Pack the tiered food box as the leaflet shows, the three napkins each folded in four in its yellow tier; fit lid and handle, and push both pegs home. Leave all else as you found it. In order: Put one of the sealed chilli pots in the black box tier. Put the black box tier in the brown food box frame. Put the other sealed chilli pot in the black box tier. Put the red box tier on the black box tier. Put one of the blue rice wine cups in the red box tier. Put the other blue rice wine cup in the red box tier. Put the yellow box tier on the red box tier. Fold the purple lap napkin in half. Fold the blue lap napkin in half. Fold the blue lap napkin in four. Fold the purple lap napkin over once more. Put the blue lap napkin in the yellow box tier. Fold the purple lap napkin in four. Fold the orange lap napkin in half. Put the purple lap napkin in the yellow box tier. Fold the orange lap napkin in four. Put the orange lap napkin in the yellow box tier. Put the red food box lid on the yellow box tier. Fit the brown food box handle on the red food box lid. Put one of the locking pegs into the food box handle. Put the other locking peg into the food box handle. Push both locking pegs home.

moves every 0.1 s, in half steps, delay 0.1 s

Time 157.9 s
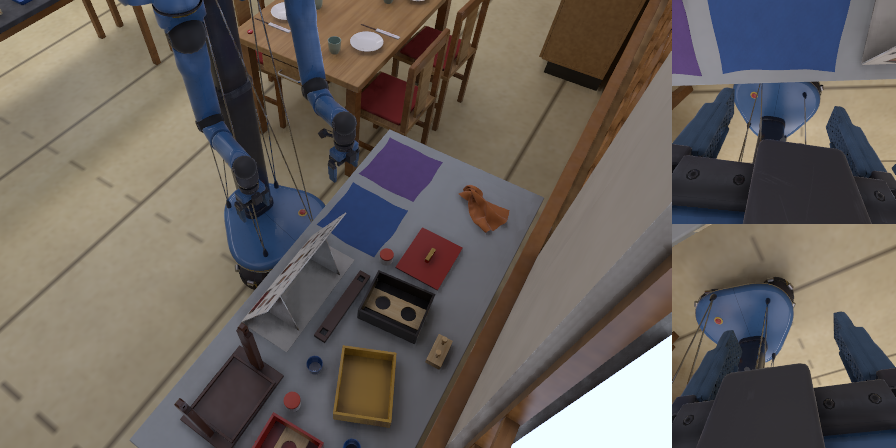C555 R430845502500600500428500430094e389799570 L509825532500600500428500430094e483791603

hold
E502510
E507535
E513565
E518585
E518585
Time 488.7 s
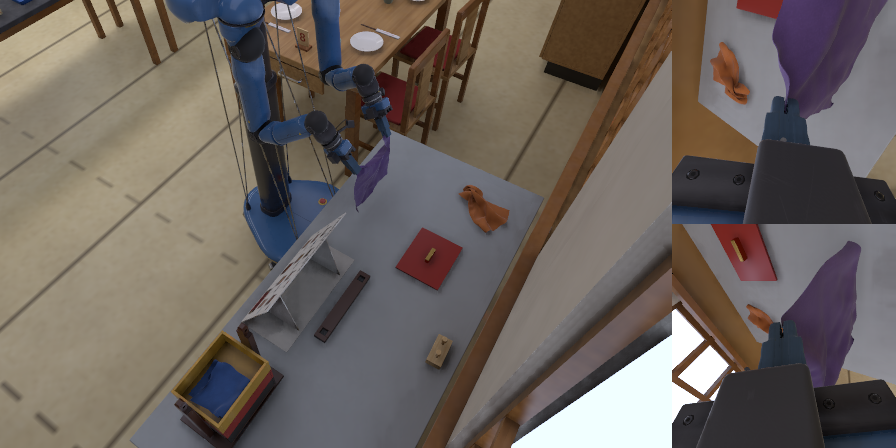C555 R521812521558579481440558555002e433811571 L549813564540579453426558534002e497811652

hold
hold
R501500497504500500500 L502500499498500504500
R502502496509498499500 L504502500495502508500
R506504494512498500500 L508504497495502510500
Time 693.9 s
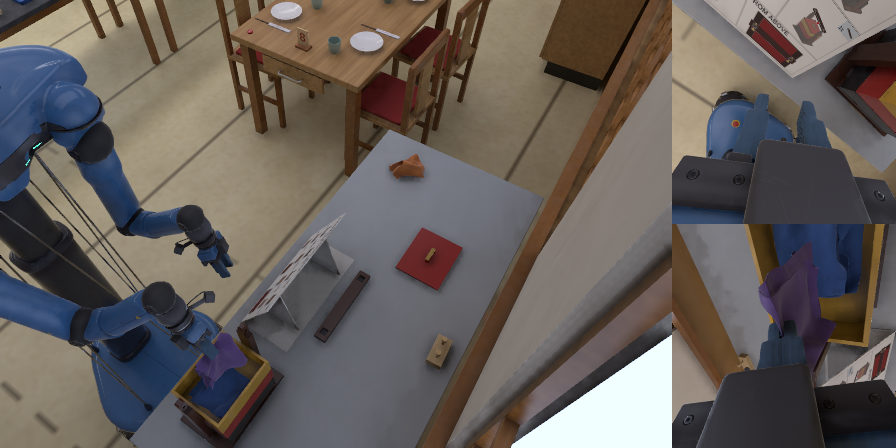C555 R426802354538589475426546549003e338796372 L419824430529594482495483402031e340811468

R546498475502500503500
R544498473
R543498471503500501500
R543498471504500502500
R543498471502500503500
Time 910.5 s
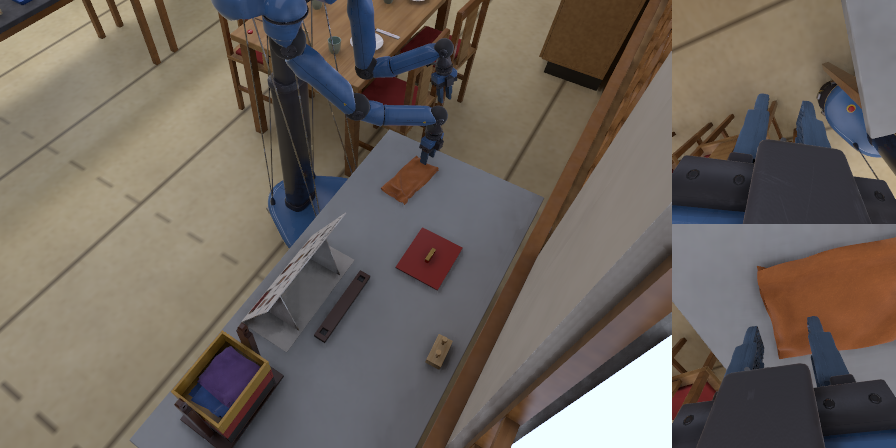C555 R597872591498600498433497425046e521795584 L617841647518598488411511455030e534814666

hold
hold
R500506500
R500510500
R500514500
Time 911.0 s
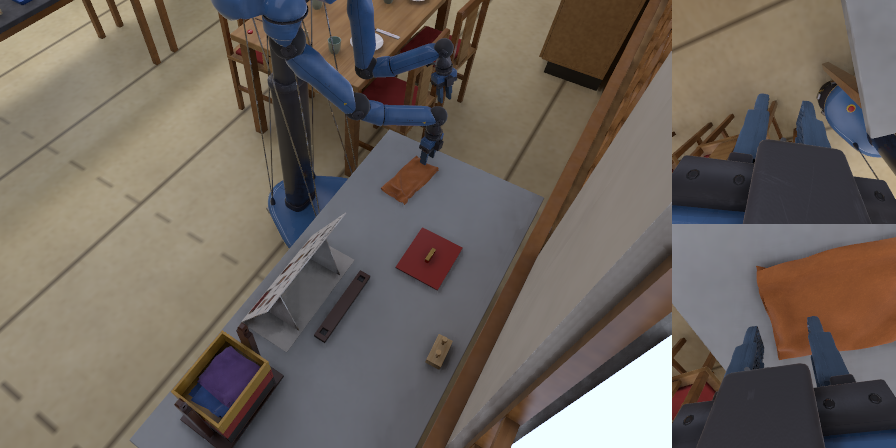C555 R597873591498600498433497425046e521795584 L617841647518598489411511455030e534814666

R500518500
R503522501501500497500
R503524501
R500520500
R500514500
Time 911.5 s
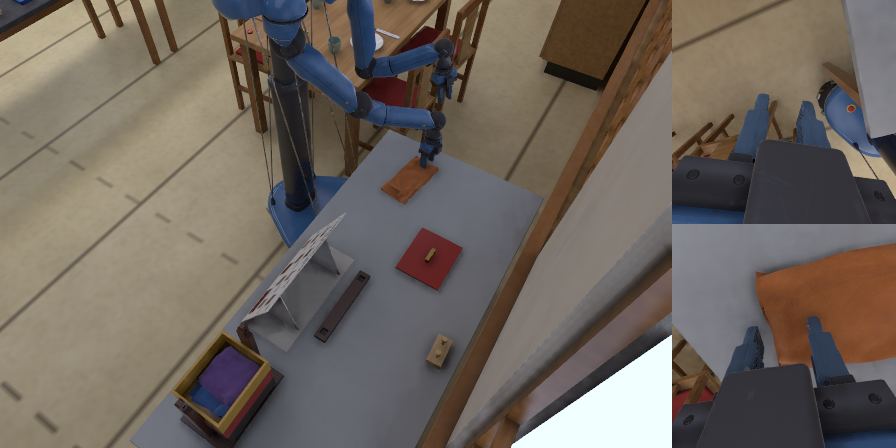C555 R597879591499600498433498425046e523793584 L617841647518598489411511455030e534814666

R500510500
R500506500
R500504500
R500502500
hold
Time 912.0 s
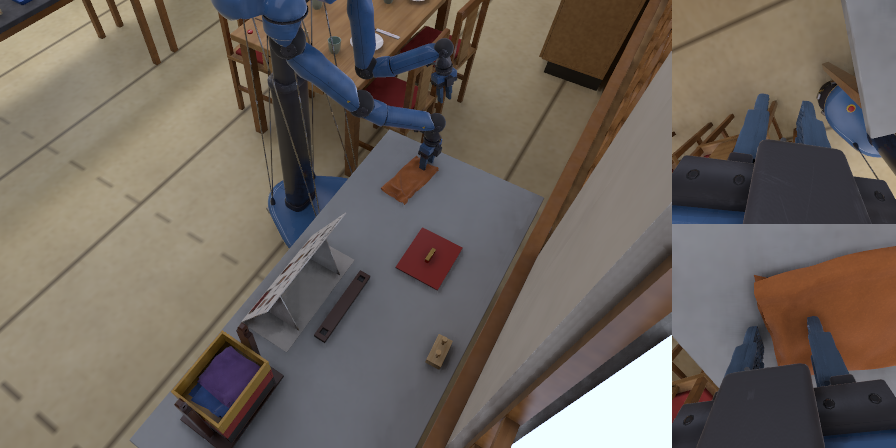C555 R597881591499600498433498425046e524792584 L617841647518598489411511455030e534814666

hold
R498502501
hold
R500502500
hold
R500502500
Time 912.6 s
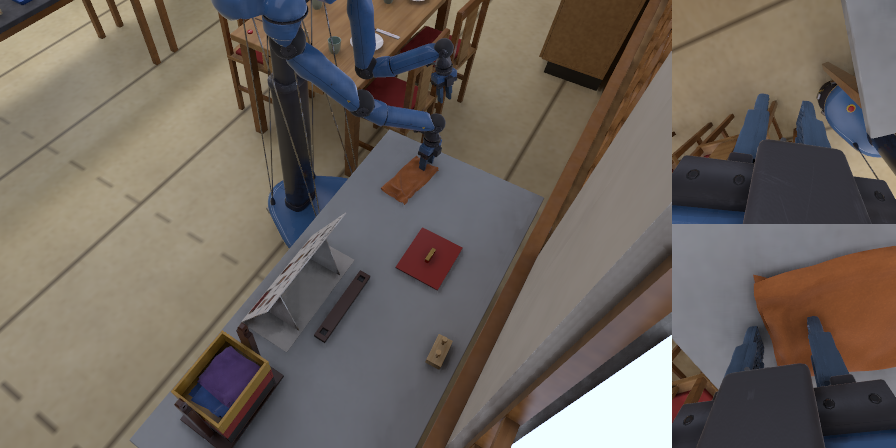C555 R597882591499600498433498425046e525792585 L617841647518598489411511455030e534814666

hold
R500502500
hold
R499502498500500500495
R498504497
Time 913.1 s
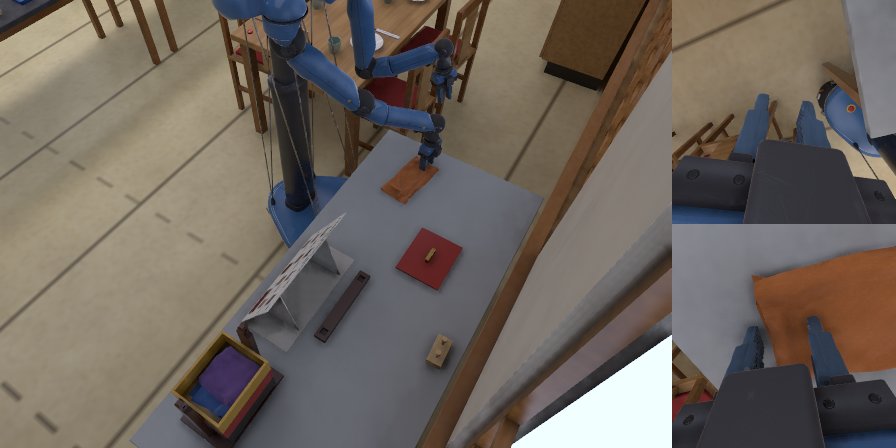C555 R597882591499600498433498425046e525791585 L617841647518598488411511455030e534814666

R495504496500500500491
R495504496
R495504496500500500496
R495504496
R495504496500500500496
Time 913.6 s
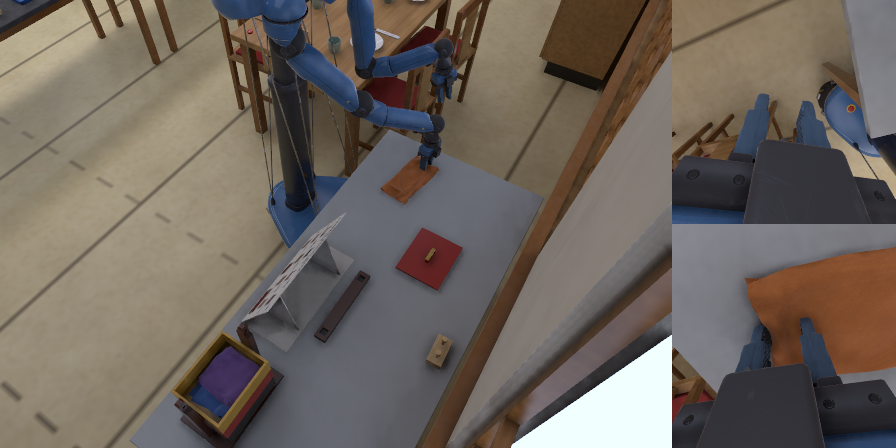C555 R597882590499600498433498426033e524792584 L617841647518598488411511455030e534814666

R494504494
R494504494501500502496
R494506494
R495506496500498500496
R495506496 L500500500
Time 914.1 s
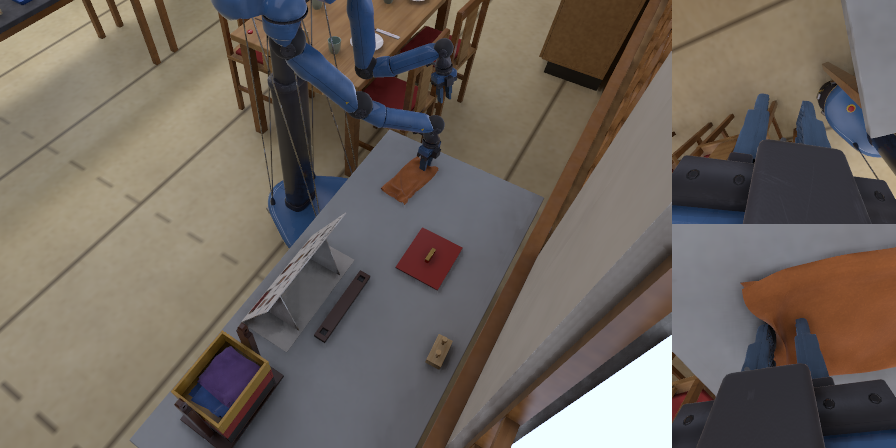C555 R596882589498600498434498425020e523793583 L617841647518598488411511455030e534814666

R495504496500500500496
R494504494
R494506494500500500496
R494506494
R492504496500500500493
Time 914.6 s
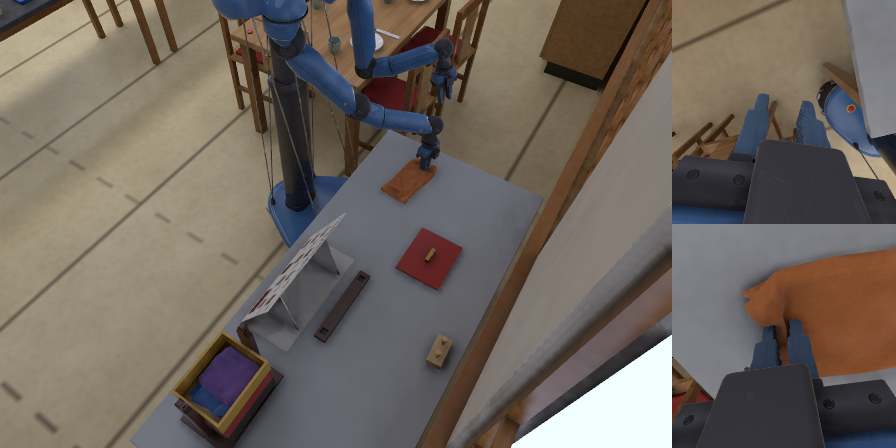C555 R595882588499600498434498425013e522794583 L617841647518598488411511455030e533814666

R492504496500500500494
R492508496
R494508494
R494508494
R495506496
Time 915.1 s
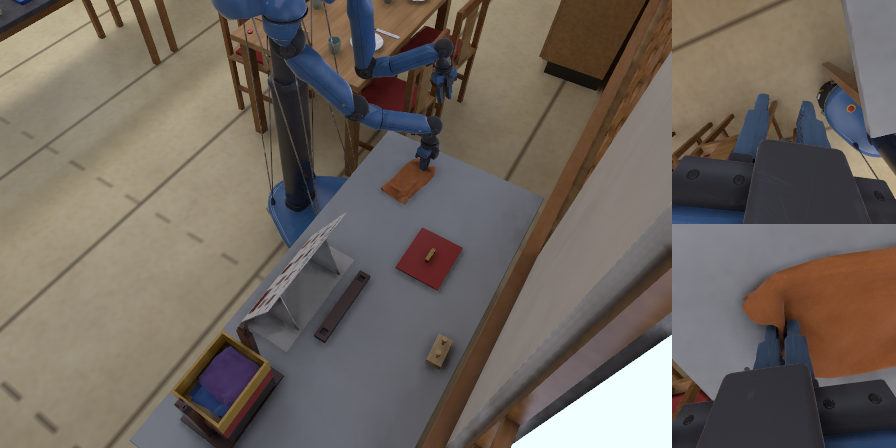C555 R594881587499600498434498425009e520796583 L617841648518598488411511455030e533814666

hold
R496506498
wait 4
R499502498
R497502499
R497502499
R497500499
hold
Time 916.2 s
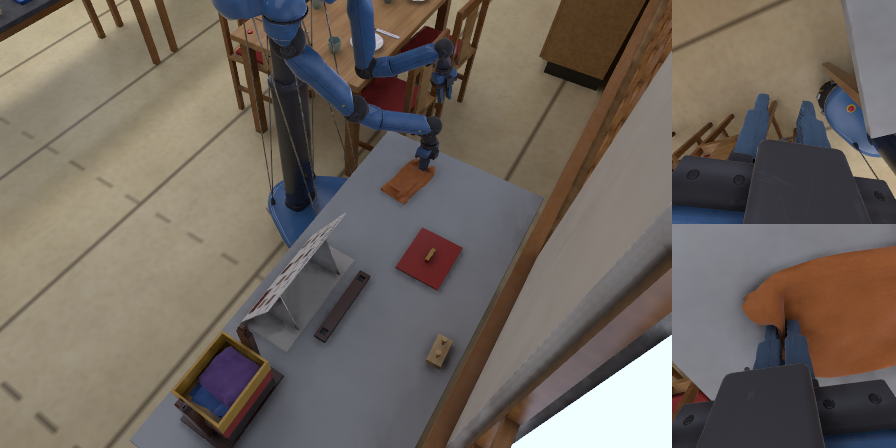C555 R594881587499600498434498425009e519796582 L617841647518598489411511455030e533814666

hold
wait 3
R499500498501500502504
hold
R500502500500500500500
hold
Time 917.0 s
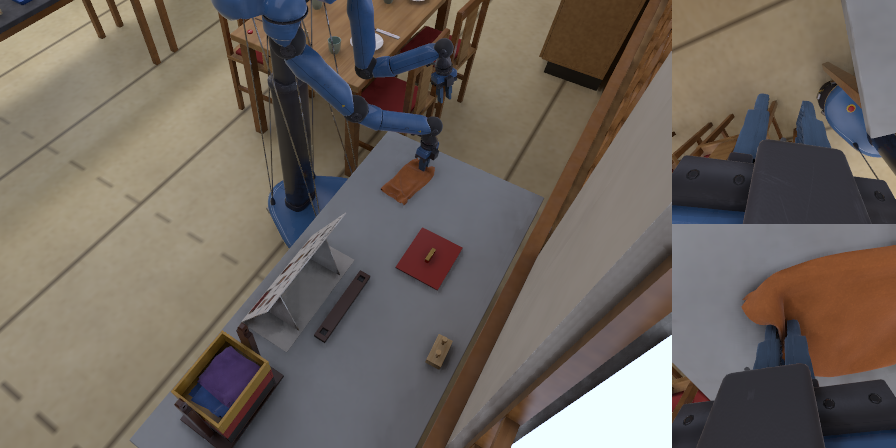C555 R594881587498600498434498425009e519796582 L617841647518598488411511455030e533814666

R500500500
hold
R500500500500500500494
R500500500500500500494
R500498500500500500494
R500498500500500500495
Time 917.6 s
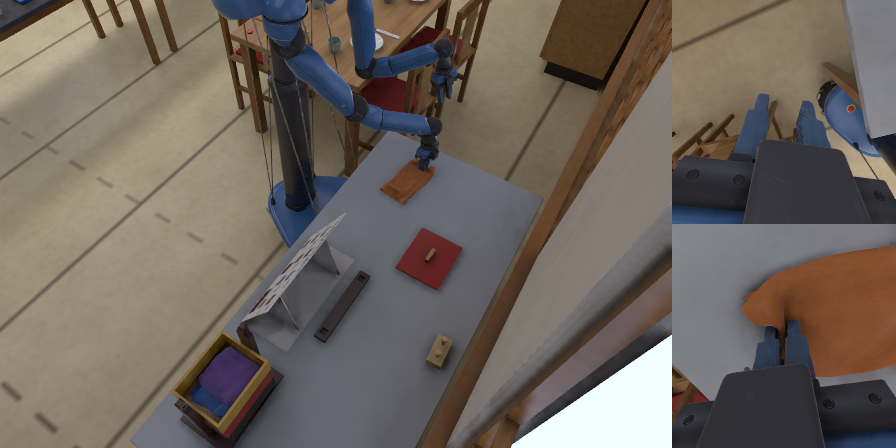C555 R594881587498600498434498425007e520796582 L617841647518598489411511455030e533814666

hold
hold
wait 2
R498504501500500500490
hold
hold
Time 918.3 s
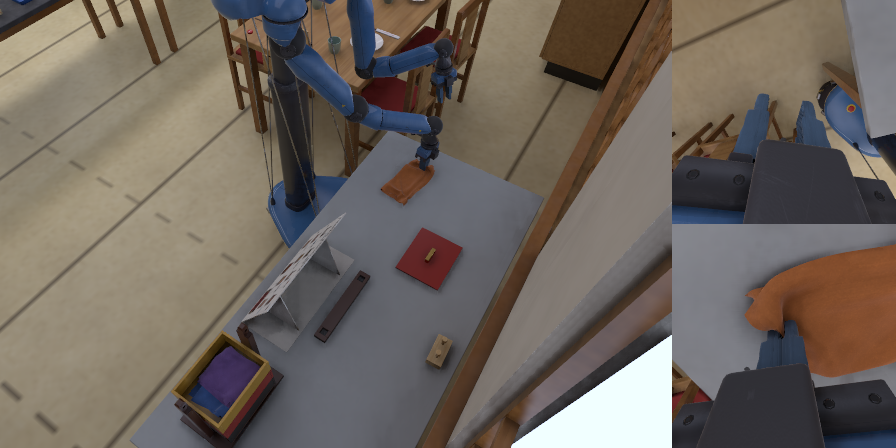C555 R594881587498600498434497425004e519796582 L617841647518598488411511455030e533814666

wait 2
R499500498
R497492499502500499500
R496486498
R495482496502502499500
R497474495
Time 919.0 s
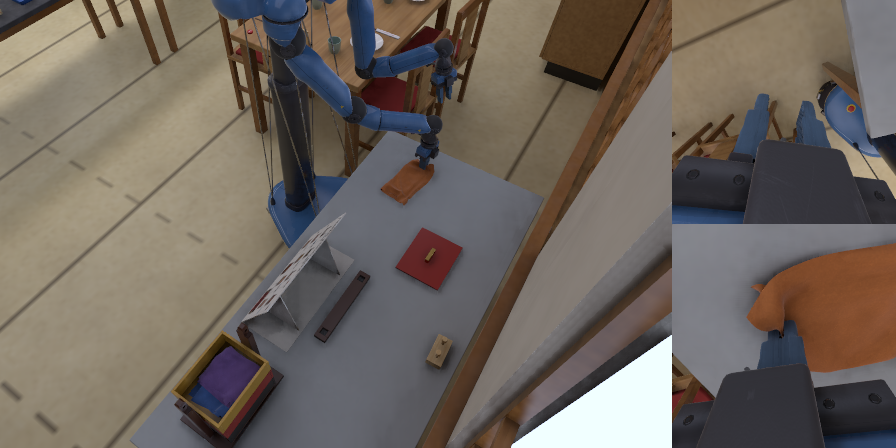C555 R593878586499600499434498425003e517798582 L617841647518598489411511455030e533814666

R494470494502500499500
R492470491
R491472489503500498500
R488476489503500498500
R487478487505500497500
